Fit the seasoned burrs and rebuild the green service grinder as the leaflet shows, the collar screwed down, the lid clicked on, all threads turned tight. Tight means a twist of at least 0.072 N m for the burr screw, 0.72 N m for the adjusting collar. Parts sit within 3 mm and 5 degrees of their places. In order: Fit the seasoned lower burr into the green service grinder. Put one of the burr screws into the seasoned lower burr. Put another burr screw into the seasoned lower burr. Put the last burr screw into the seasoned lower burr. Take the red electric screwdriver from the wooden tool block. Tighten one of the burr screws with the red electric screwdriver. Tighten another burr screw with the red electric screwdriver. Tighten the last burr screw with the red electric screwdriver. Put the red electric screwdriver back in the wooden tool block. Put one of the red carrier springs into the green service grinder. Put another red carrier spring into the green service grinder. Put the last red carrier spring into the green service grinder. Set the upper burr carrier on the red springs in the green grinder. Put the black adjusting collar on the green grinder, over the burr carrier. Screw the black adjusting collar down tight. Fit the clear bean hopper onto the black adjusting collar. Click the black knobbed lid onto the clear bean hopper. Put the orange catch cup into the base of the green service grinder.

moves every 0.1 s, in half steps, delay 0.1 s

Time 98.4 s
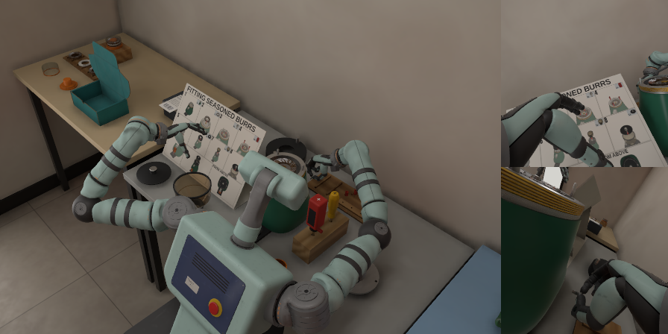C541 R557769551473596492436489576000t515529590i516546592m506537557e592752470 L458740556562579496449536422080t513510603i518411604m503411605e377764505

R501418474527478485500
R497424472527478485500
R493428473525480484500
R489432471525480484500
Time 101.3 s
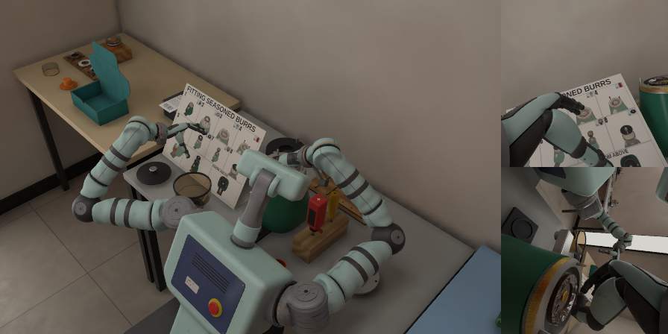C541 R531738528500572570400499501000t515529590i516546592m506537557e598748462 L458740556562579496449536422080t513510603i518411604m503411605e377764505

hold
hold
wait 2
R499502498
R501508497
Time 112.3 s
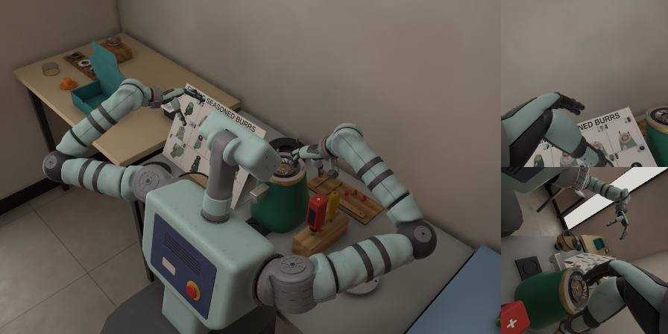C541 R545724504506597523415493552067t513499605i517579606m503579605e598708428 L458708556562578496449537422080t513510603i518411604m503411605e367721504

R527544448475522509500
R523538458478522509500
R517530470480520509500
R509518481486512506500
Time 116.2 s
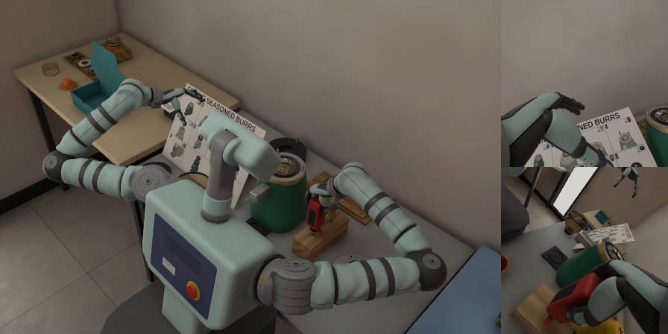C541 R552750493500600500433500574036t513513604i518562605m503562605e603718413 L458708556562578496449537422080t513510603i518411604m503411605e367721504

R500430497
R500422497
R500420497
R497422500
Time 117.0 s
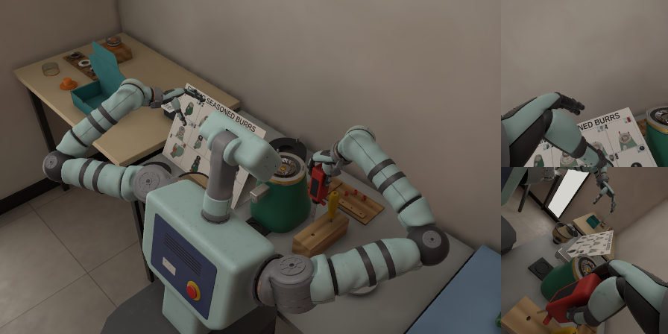C541 R551717497500600499437501577036t513513605i517562605m503562605e598696421 L458708556562579496449537422080t513510603i518411604m503411605e367721504

R479424560501514499500
R477430566501514499500
R475436570503514500500
R473444576503514500500
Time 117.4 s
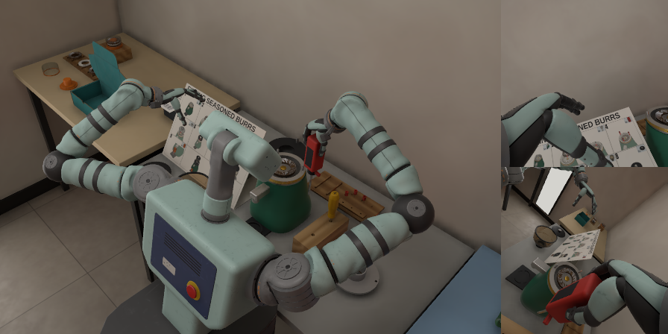C541 R547703509501600498444502583036t513513605i517562605m503562605e591687432 L458708556562579496449536422080t513510603i518411604m503411605e367721504

R472454580501516499500
R470462582501516499500
R471474575503516500500
R474486566504516498500
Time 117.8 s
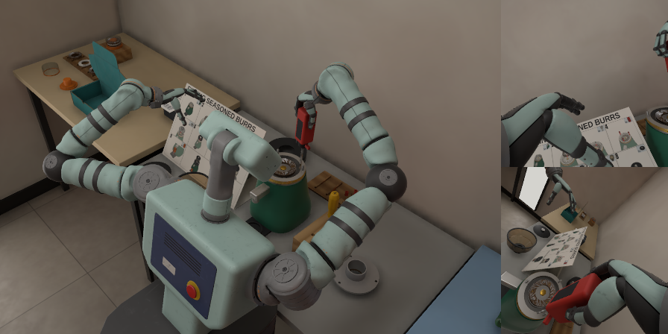C541 R541693527501600498453502588036t513513605i517562605m503562605e577680447 L458708556562579496449536422080t513510603i518411604m503411605e367721504

R482500549503514497500
R487510532501510499500
R493508513503506500500
R499500501
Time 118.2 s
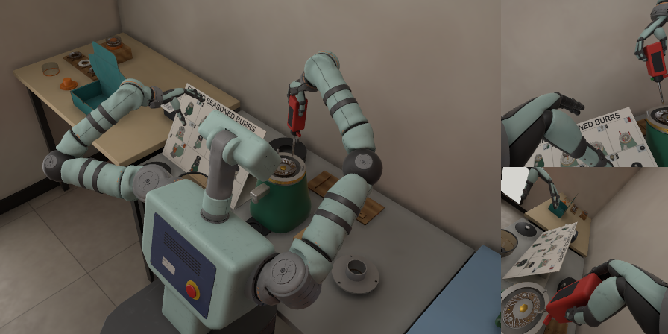C541 R536693539501600498462502592036t513513605i517562605m503562605e567678456 L458708556562579496449536422080t513510603i518411604m503411605e367721504

hold
R501496496
hold
hold
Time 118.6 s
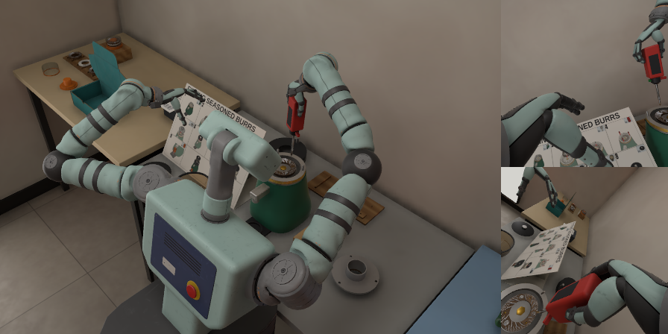C541 R536694540501600499463501593036t513513605i517562605m503562605e567679456 L458708556562579496449537422080t513510603i518411604m503411605e367721504

R498504496
R497512494
R496516493
R496514493
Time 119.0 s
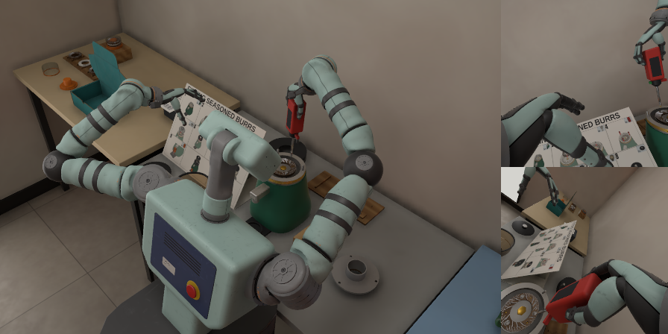C541 R535697540501600499463501593036t513513605i517562605m503562605e569680455 L458708556562578496449537422080t513510603i518411604m503411605e367721504

R497506494
R498498496
hold
hold
R498500496
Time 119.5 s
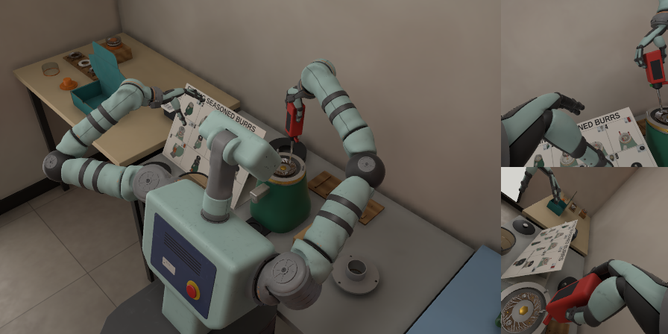C541 R535699540501600499463501593036t513513605i517562605m503562605e570681455 L458708556562578496449537422080t513510603i518411604m503411605e367721504

R498504496
R498502496
hold
hold
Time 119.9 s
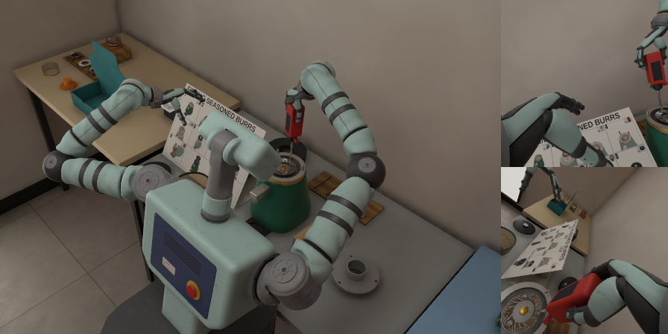C541 R535700539501600499463501593036t513513605i517562605m503562605e570681455 L458708556562578496449537422080t513510603i518411604m503411605e367721504

hold
R501500496
R501502496
R500504497
R500506497
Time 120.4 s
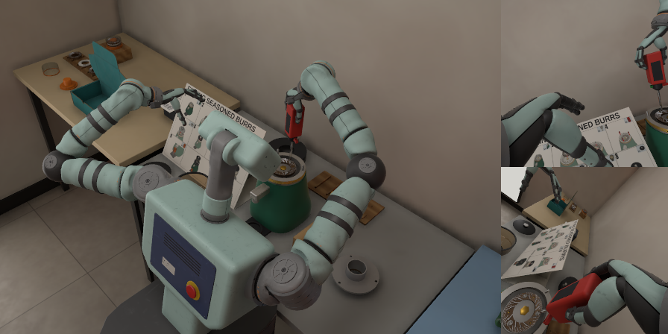C541 R535700539501600499463501593036t513513605i517562605m503562605e570682455 L458708556562578496449537422080t513510603i518411604m503411605e367721504

hold
R501506499
hold
hold
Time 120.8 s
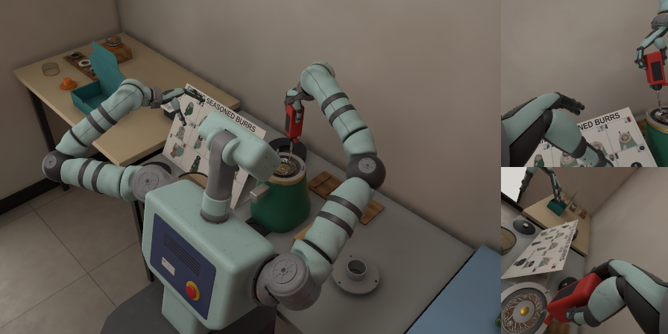C541 R535700539501600500463501593036t513513605i517562605m503562605e570682455 L458708556562578496449537422080t513510603i518411604m503411605e367720504

hold
R503506497
hold
R501506499
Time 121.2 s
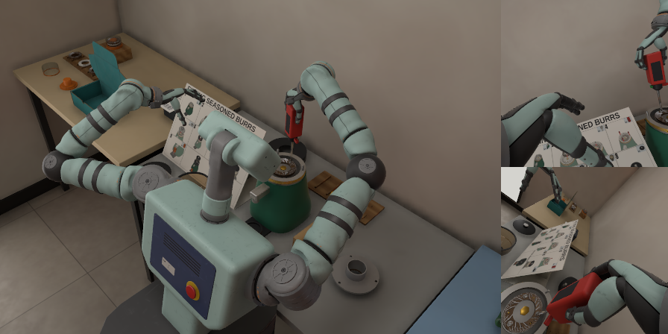C541 R535700539501600500463501593036t513513604i517562605m503562605e570682455 L458708556562578496449537422080t513510603i518411604m503411605e367720504

hold
R500506497
hold
hold
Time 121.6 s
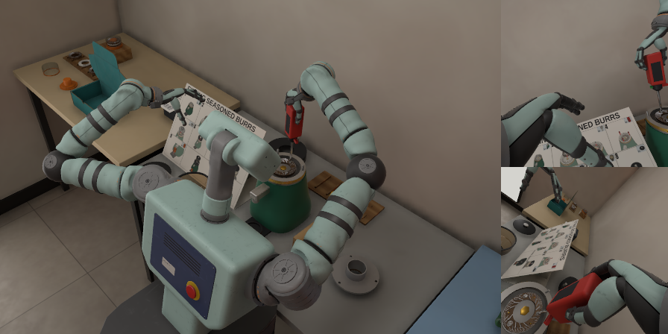C541 R535700539501600499463501593036t513513605i517562605m503562605e570682455 L458708556562578496449537422080t513510603i518411604m503411605e367720504

R501506499
hold
hold
R501506496
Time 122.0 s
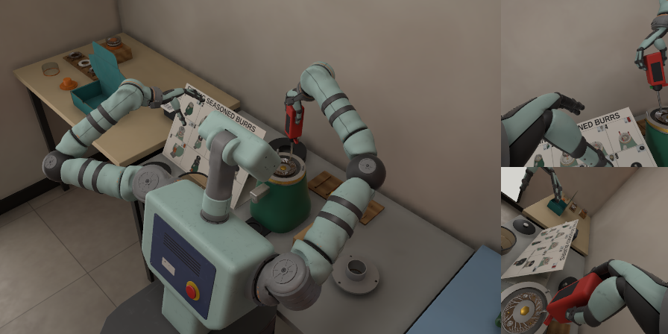C541 R535700539501600500463501593036t513513605i517562605m503562605e570682455 L458708556562578496449537422080t513510603i518411604m503411605e367720504

hold
R501506499
hold
hold
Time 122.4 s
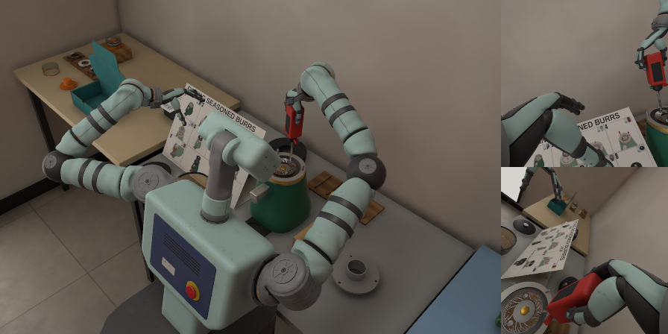C541 R535701539501600500463501593036t513513605i517562605m503562605e571682455 L458708556562578496449537422080t513510603i518411604m503411605e367720504

hold
hold
R501508496
hold
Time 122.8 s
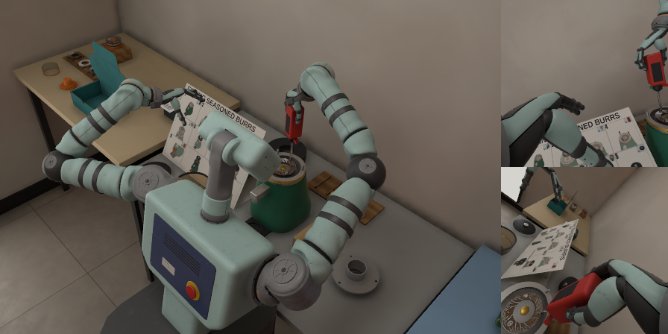C541 R535701539501600500463501593036t513513604i517562605m503562605e571682455 L458708556562578496449537422080t513510603i518411604m503411605e367720504

R501506499
hold
hold
R501508499500502500500
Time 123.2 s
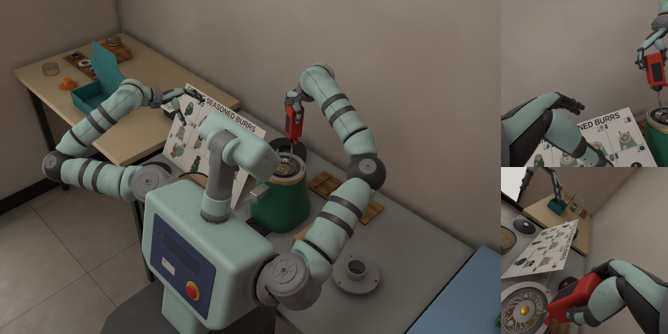C541 R535701539501600500463501593036t513513605i517562605m503562605e571682455 L458708556562578496449537422080t513510603i518411604m503411605e367720504

hold
hold
hold
hold
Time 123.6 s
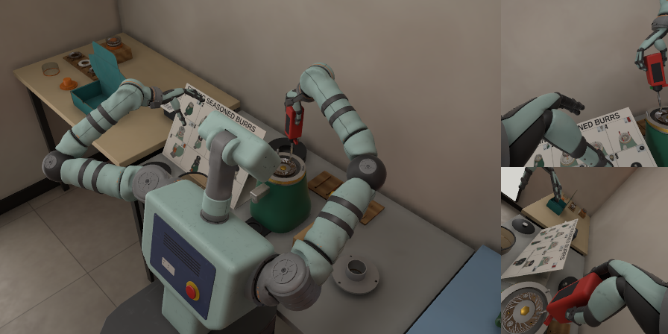C541 R535701539501600500464501593036t513513604i517562605m503562605e571682455 L458708556562578496449537422080t513510603i518411604m503411605e367720504

hold
hold
hold
hold
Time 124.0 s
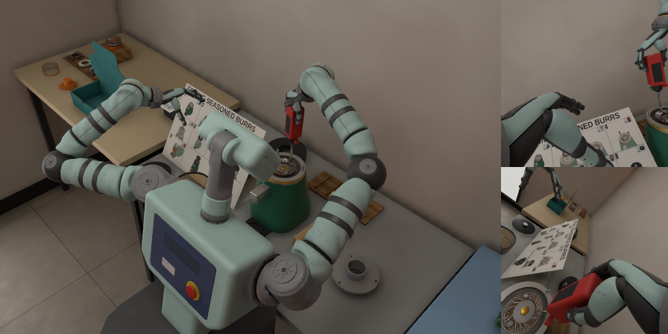C541 R535701539501600500463501593036t511514604i518561605m503563605e571682455 L458708556562578496449537422080t513510603i518411604m503411605e367720504

Rm501487496
R503506497
hold
R504506498t513533490
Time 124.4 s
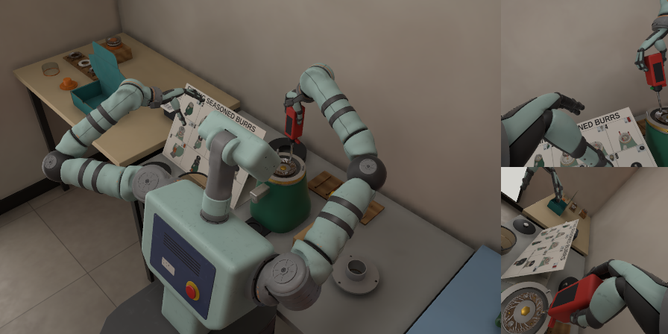C541 R534701539501600500463501593035t504514604i519560605m505564605e571682455 L458708556562578496449537422080t513510603i518411604m503411605e367720504

Rt517533490
R504506498t521534490
hold
R506508500t523534489m498485495
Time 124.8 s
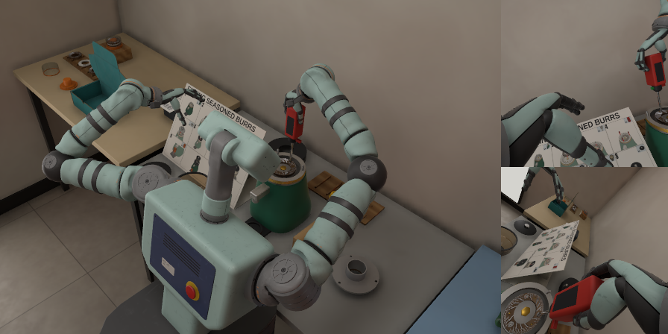C541 R534701539501600500462500592035t501514603i519558605m506564605e571683455 L458708556562578496449537422080t513510603i518411604m503411605e367720504

hold
R504508498t525535488
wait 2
R504506498497494500500
R504504498497484500500
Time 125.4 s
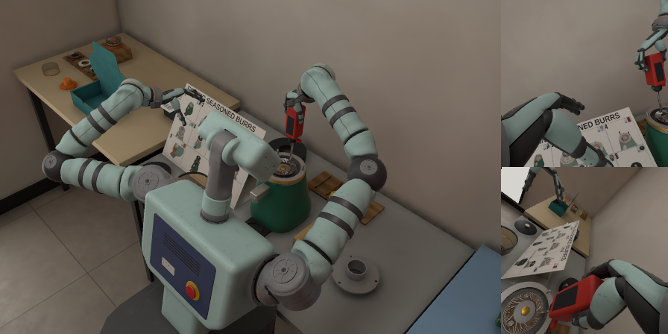C541 R534701539501600500461500592035t502514603i519558605m506564605e571683455 L458708556562578496449537422080t513510603i518411604m503411605e367720504

R501504499499482499500
R501502499499482499500
R501500499500482500500t521536488i497481494m497486496
R500496497500484500500
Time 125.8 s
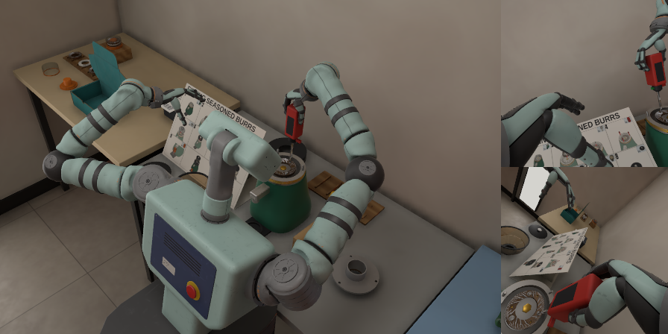C541 R535701539501600499447501585036t509513604i519560605m506563604e570685457 L458708556562579496449537422080t513510603i518411604m503411605e367720504

R501494496500488500500
R501490496500492500500
R500484497
R498478496500506500500t515535488m500488497
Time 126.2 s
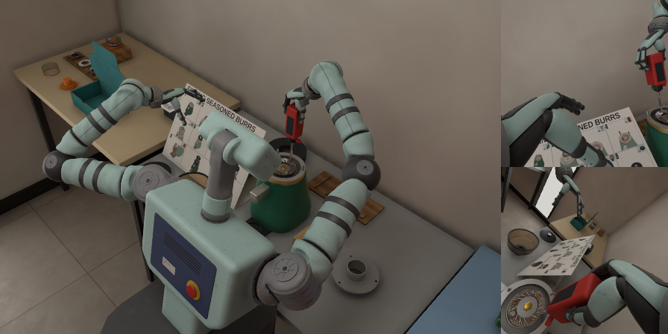C541 R535701540501600499436501577036t514512605i517561605m503562605e568687459 L458708556562578496449536422080t513510603i518411604m503411605e367721504

hold
Rt502534489i500479493m501488496
R498480493
hold
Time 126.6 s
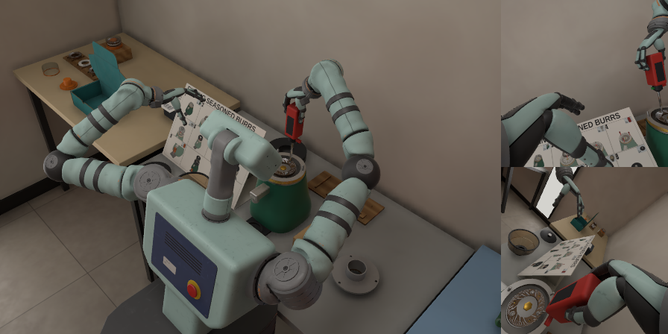C541 R535700540501600499437501577036t513513605i517561605m503563606e568686459 L458708556562579496449536422080t513510603i518411604m503411605e367721503

R498484493501504499500
R500498497500512500500
R503500500500516500500
R501496499499504499500
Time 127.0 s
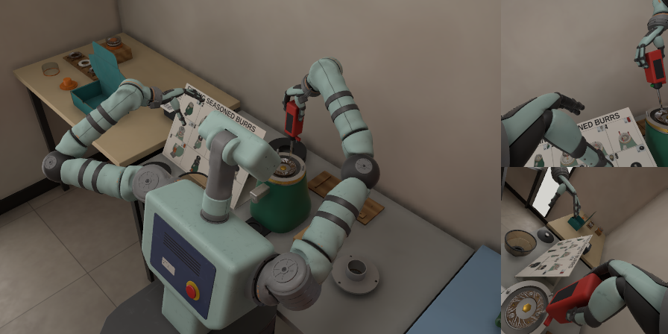C541 R535698539500600499441501581036t512513605i518561605m504562605e568685458 L458708556562578496449537422080t513510603i518411604m503411605e367721504

R501492496500490500500
R500490494501498499500
R498490496500512500500
R498492496500512500500
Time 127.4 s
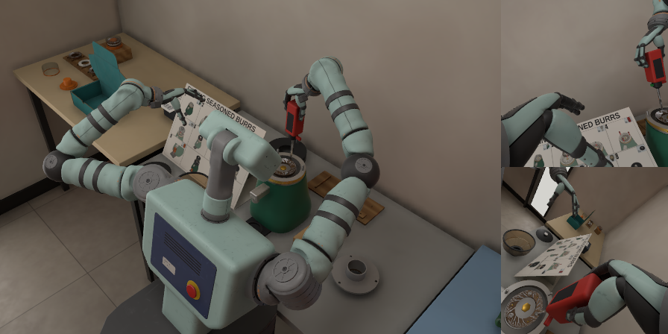C541 R535698540501600499443501582036t512513605i517561605m504562605e568684458 L458708556562578496449537422080t513510603i518411604m503411605e367721504

hold
hold
R481494491500508500500t503534489m500489497
R461492486500516500500
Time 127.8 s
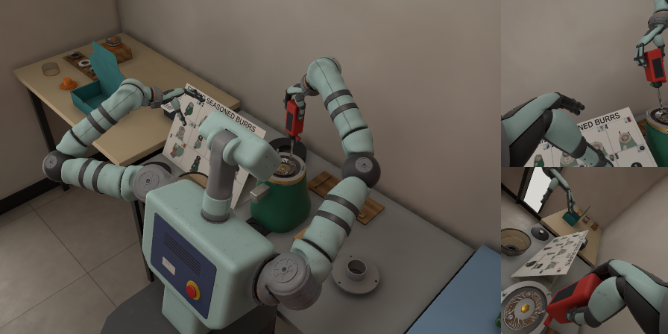C541 R535697540501600499446501584036t512513605i517561605m504562605e568684458 L458708556562578496449537422080t513510603i518411604m503411605e367721504

R453494483500518500500
R453498483501520501500
R460502487501518501500
R469502490500514500500
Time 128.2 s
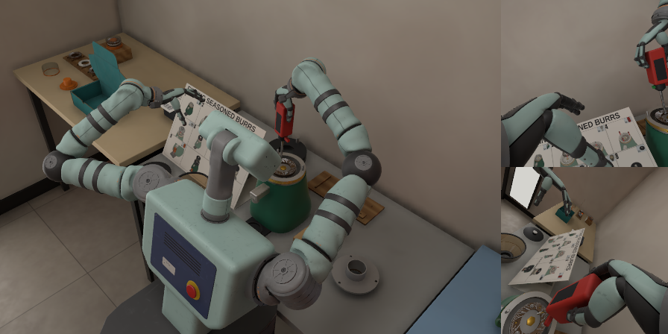C541 R525698537501600499459501591036t511513604i517561605m503563605e567679456 L458708556562578496449537422080t513510603i518411604m503411605e367721504

R483498492500508500500
hold
hold
hold
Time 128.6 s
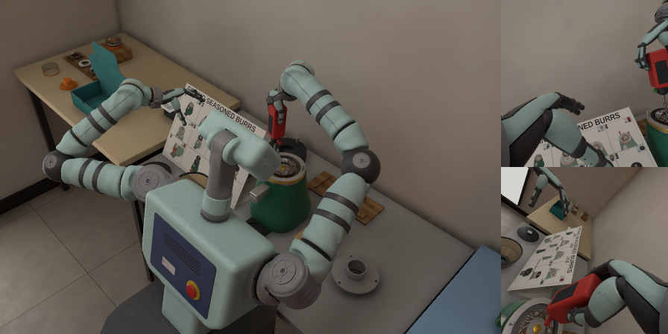C541 R521698536500600499464501593036t511513604i517561605m503563605e567678456 L458708556562578496449536422080t513510603i518411604m503411605e367721504

hold
R497498497
R497502500
R499502499
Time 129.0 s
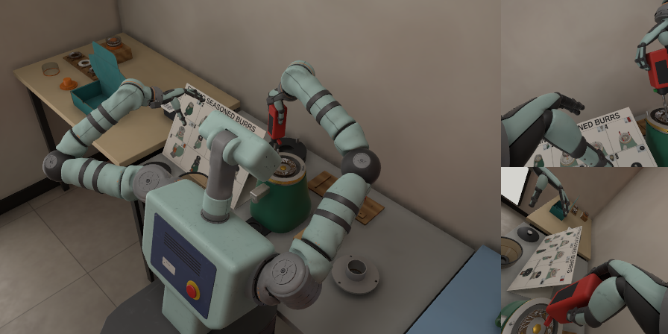C541 R521699536500600499464501593036t511513604i517561605m503563605e567678456 L458708556562579496449537422080t513510603i518411604m503411605e367721504

R500502497
hold
hold
R500496494
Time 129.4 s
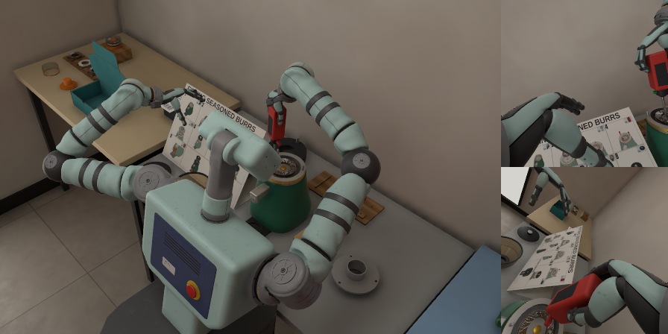C541 R521700537500600499464501593036t511513604i517561605m503563605e567679456 L458708556562578496449537422080t513510603i518411604m503411605e367721504

R500500494
R500504497
R500506497
hold
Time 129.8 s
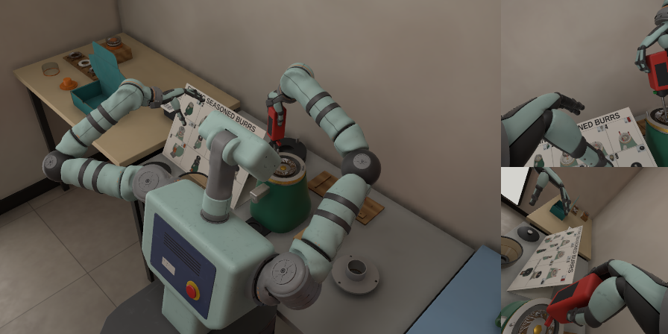C541 R521700536500600499464501593036t510513604i517561605m503563605e567679456 L458708556562578496449537422080t513510603i518411604m503411605e367721504

R501506499
hold
R501506499
hold
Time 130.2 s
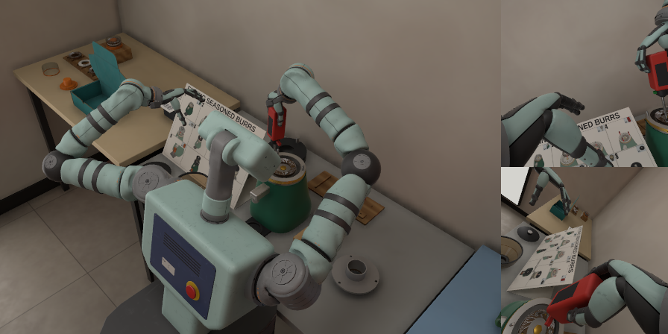C541 R521700536500600499464501593036t510513604i517561605m503563605e567679456 L458708556562578496449537422080t513510603i518411604m503411605e367720504

hold
hold
hold
hold
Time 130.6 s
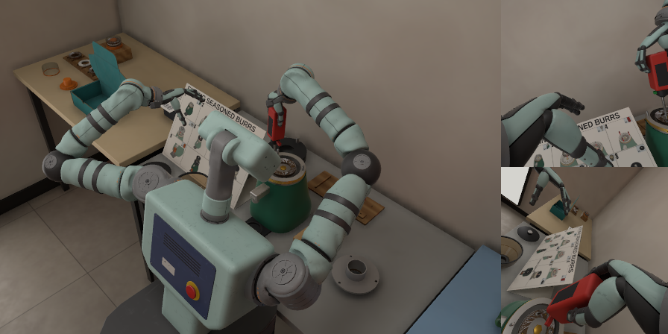C541 R521700536500600499464501593036t510513604i517561605m503563605e567679456 L458708556562578496449537422080t513510603i518411604m503411605e367720504

hold
R500506497
hold
hold
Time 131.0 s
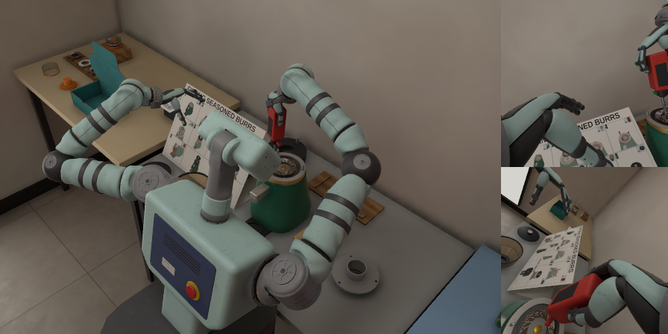C541 R521700536500600499464501593036t510513604i517561605m503563605e567680456 L458708556562578496449537422080t513510603i518411604m503411605e367720504

hold
hold
hold
hold
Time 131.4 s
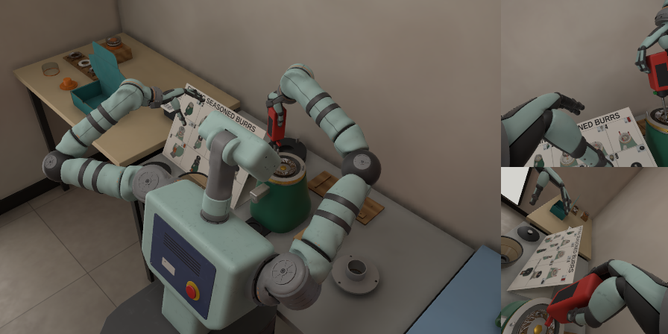C541 R521701536500600499464501593036t510513604i517561605m503563605e567680456 L458708556562578496449537422080t513510603i518411604m503411605e367720504

R501506499
hold
hold
R500506497
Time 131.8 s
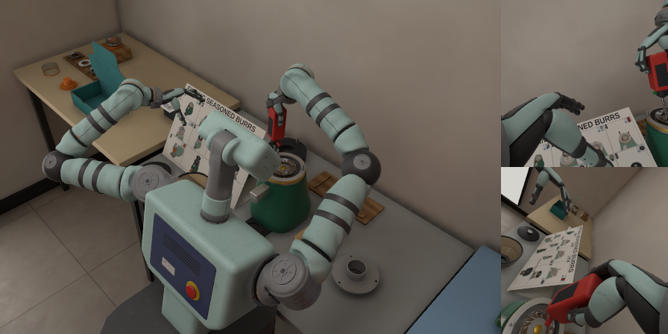C541 R521701536500600499464501593036t510513604i517561605m503563605e567680456 L458708556562578496449537422080t513510603i518411604m503411605e367720504

hold
R500504497500502500500
hold
hold
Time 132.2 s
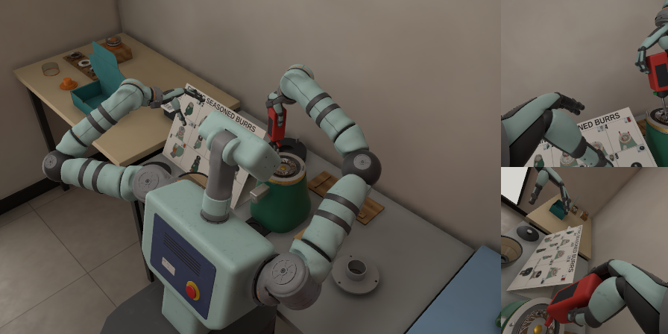C541 R521701536500600499464501593036t510513604i517561605m503563605e567680456 L458708556562578496449537422080t513510603i518411604m503411605e367720504

R500506497
hold
hold
hold
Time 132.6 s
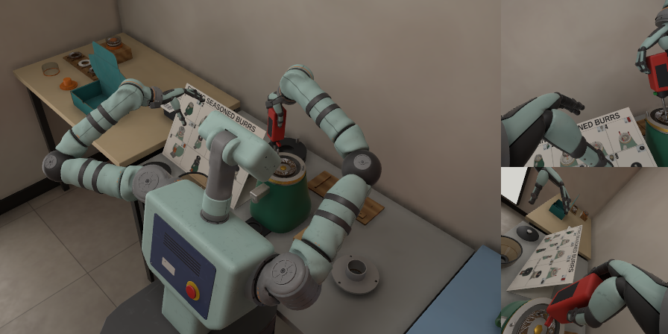C541 R521701536500600499465501594036t510513604i517561605m503563605e568680456 L458708556562578496449537422080t513510603i518411604m503411605e367720504

R501506499
hold
R500506497
hold
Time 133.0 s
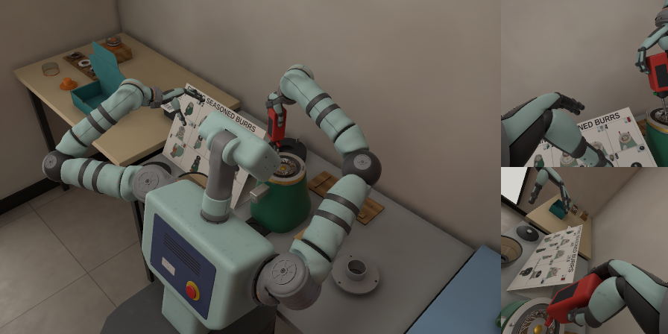C541 R521701536500600499465501594036t510513604i517561605m503563605e568680456 L458708556562578496449537422080t513510603i518411604m503411605e367720504

hold
hold
Rt512533490i499481494m500486496
R503506500t517533491i499483495
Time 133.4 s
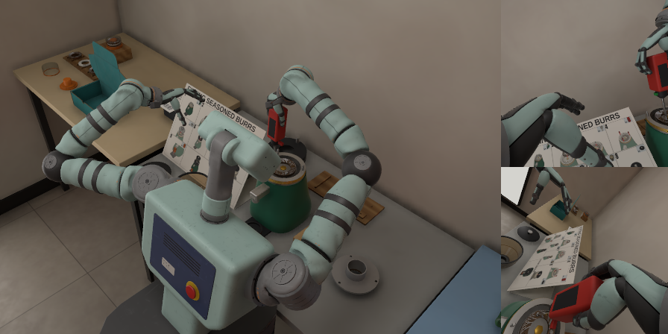C541 R521701536500600500464500593035t500514603i518558605m505564605e568680456 L458708556562578496449537422080t513510603i518411604m503411605e367720504

Rt521534491
hold
R504508498t523534490
hold
Rt525535489
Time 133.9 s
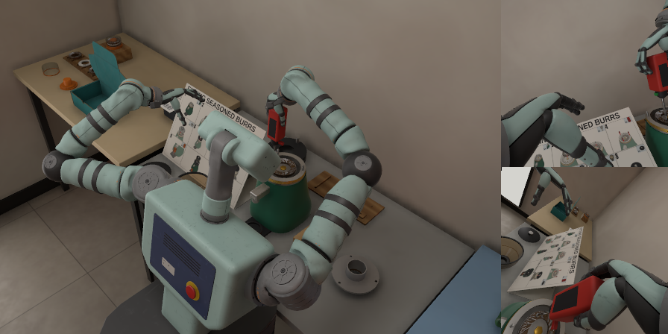C541 R521701536500600500462500593035t500514603i520558605m506564605e568680456 L458708556562578496449537422080t513510603i518411604m503411605e367720504

hold
Rt526535488i497483494m497485495
hold
hold
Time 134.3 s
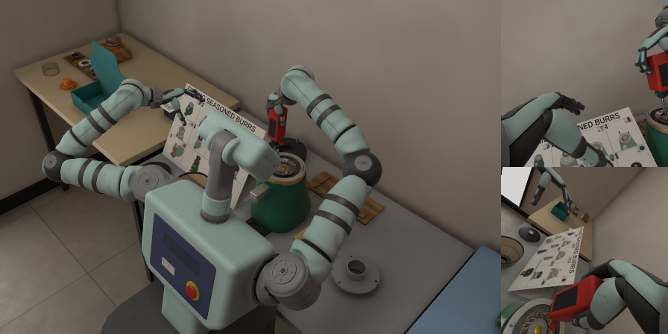C541 R521701536500600500462500593035t502513603i519558605m505564605e568681456 L458708556562578496449537422080t513510603i518411604m503411605e367720504

R501500499499490499500
R501502499499478499500
R501502499499474499500
R500500497499474499500t521536488m499487497
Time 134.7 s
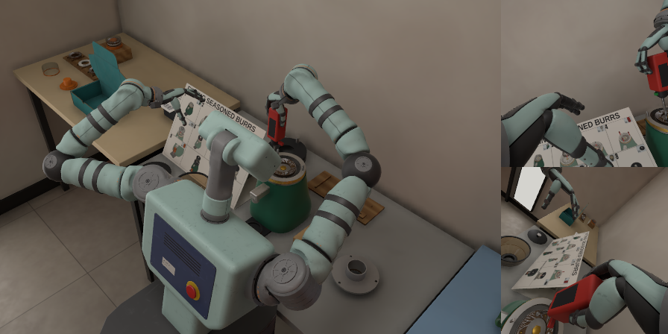C541 R521701536501600499448501585036t509513604i518560605m504563605e568683458 L458708556562579496449537422080t513510603i518411604m503411605e367720504

R500498497500476500500
R497496497500478500500
R498492496500482500500
R498490496500488500500
